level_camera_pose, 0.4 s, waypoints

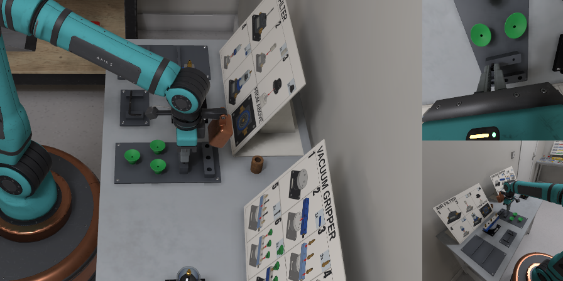R 23 1309 1135, 0 100 0, -7 0 100, 8. Camera 1370, 5 74 67, 100 -7 0
R506827534500600500493500600008

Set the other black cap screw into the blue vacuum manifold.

R506814538500600500493500600000
